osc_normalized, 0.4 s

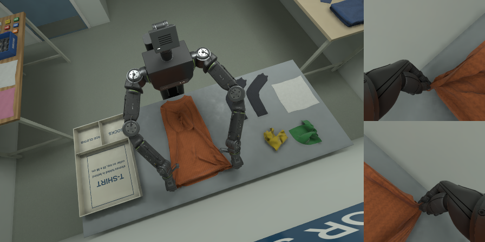R 721 -208 38, 13 0 -99, 99 -1 13, 0, tips 12 37 104, 19 46 107, 4 36 102, -11 38 103, -23 40 92. L 722 205 39, 14 0 -99, -99 0 -14, 0, tips 13 -36 104, 18 -41 105, 3 -38 105, -10 -38 102, -23 -40 92. Base. Camera 735 -80 1187, -35 5 -93, 31 95 -7

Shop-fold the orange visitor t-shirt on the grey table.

[0.023, -0.011, -0.093, 0.006, 0.114, 0.001, 0.99, 0.000, 0.000, 0.000, 0.000, 0.000, 0.000, 0.000, 0.000, 0.000, 0.000, 0.000, 0.000, 0.000, 0.000, 0.000, 0.033, 0.020, -0.091, 0.000, 0.100, -0.002, 1.00, 0.000, 0.000, 0.000, 0.000, 0.000, 0.000, 0.000, 0.000, 0.000, 0.000, 0.000, 0.000, 0.000, 0.000, 0.000, 0.000, 0.000, 0.000]
